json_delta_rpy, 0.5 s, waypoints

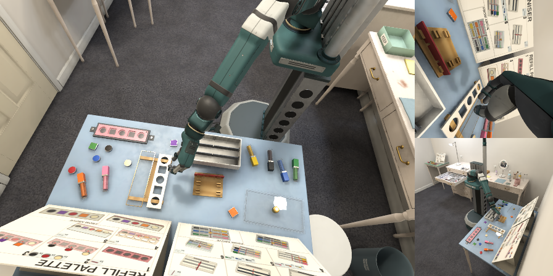R 412 682 893, 53 9 -84, -16 99 0, 14, tips 15 32 124, 21 61 125, 4 62 125. Base. Camera 300 939 1599, 3 -48 -88, -97 -21 9

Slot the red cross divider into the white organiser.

{"arm": {"position": {"x": 0.2, "y": 0.1, "z": -0.1}, "rotation": {"roll": 0.1, "pitch": 0.0, "yaw": 0.1}, "thumb": {"thumb_x": 0.2, "thumb_y": -0.1, "thumb_z": 0.0}, "index": {"index_x": 0.0, "index_y": 0.1, "index_z": 0.0}, "middle": {"middle_x": 0.0, "middle_y": 0.1, "middle_z": 0.0}}, "base": {"forward": -122.9, "left": 1.4, "turn_left": -1.1}}
